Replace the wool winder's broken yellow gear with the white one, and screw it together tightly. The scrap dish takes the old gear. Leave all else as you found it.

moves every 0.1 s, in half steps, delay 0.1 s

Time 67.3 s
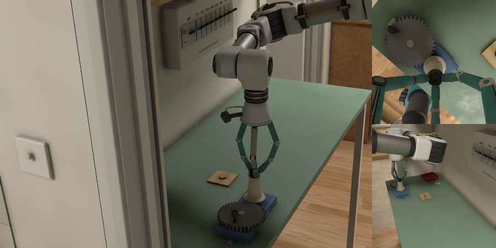C524 R533678563501600500515500599017t500484697i515511698m493507697e553602649

R490496494498364501500
R491496491498362501500
R492496489498362501500
R495496487498362501500i484471489m513498496
R497496486500364500500
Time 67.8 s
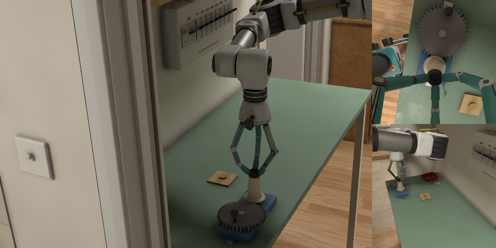C524 R532678565500600501424500565017t500484698i515511698m493507697e552598649

R499496485500364500500
R502496483500362500500
R505496484499362498500
R507496484499362498500
R508496486499370498500i483472489m512499496
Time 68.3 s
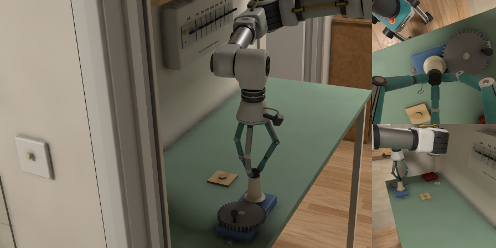C524 R531678564499600501405499470017t500484698i515511698m493507697e551594648

R511496487499408498500
R512496489499450498500
hold
hold
Rm511499496
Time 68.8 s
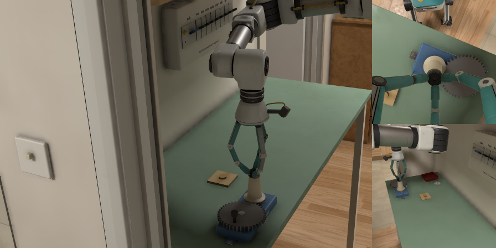C524 R530678563499600500440500420017t500483698i514511698m493507697e550592648

R504496498500500500500
hold
Rt501517494i483473488m510499497
hold
R502498499500500500500t501517494m507499498
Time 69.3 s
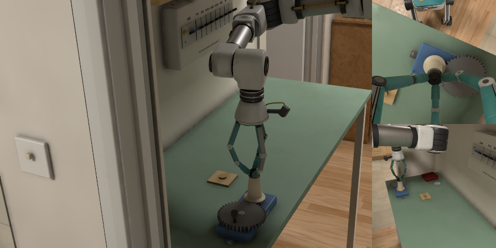C524 R530678564499600500440499420017t500483698i515510698m494507697e551592648

hold
hold
hold
R502498499500500500500t501517494i480475488m505499498
hold
Rt501517494m504498499
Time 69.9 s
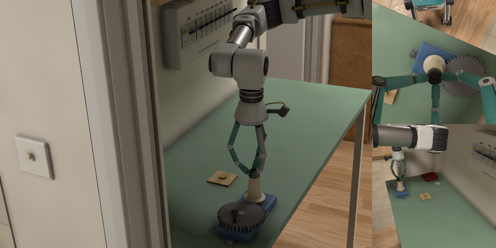C524 R529678564499600500441499419017t500484698i516510698m494507697e551592649

Rt501517494
Rt501517494m503498499
R505498497500502500500t501509497i488487494m502499499
R513498495502506499500t500501500i499499500m501500500
R517496493501508497500t500499500i501500500m499501500
R516496491501512497500t500498500i502500500m499501500
R512498493499520498500t500498500i503499500m500500499
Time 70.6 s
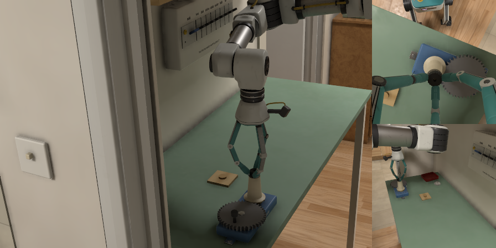C524 R530678563499600500438500421022t500482698i516512699m490509698e551592649

R508498493500536500500t500498500i503500500m501500499
R504500495500562500500t500498500i501501500
R504500495500596500500t500499500i499500500m503499498
R504500498500622500500t500501500i499500500m504498498
R504498498500634500500
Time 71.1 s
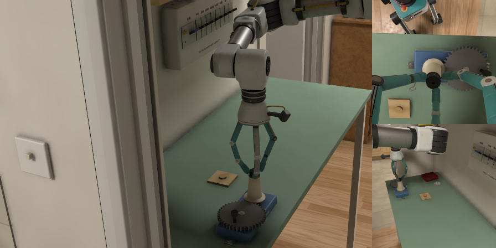C524 R531678563500600500411500454027t500479698i519512699m488512698e551594648

R504498500500638500500m503495499
R504498500500640500500m502493499
R504498500500640500500
R504496498500640500500m501491499
R505498497500640500500m501491498
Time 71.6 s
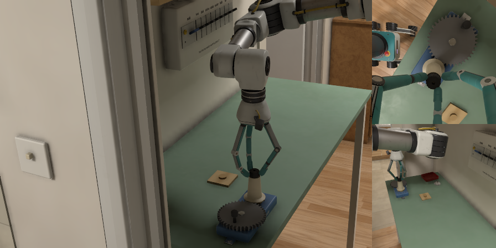C524 R531678563500600500415500552026t500480698i518512699m491513697e552597649

R504498495500640500500m500490498
R504498495500640500500m501490498
R503496494501640502500t500501499m500489498
R503496494501640502500
R503496494501640502500m501490498
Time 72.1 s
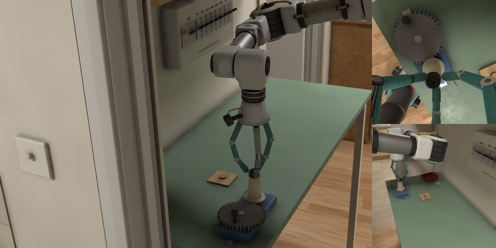C524 R532678563500600500502500600025t500480698i518512699m489511697e553602649

R502496495498640501500m503490498
R499498494498640501500t500501500
R498496496501640502500m504492498
R498498496501640502500
R498498496501640502500m506493498
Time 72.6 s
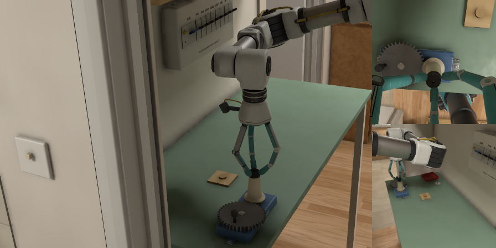C524 R532678563500600500587500549025t500480698i518512699m488508697e554607649

R498498496500640500500
R499496498500640500500
R497498499500640500500m506494497
R498498501501640502500
R501498502501640502500m506494497e509522500
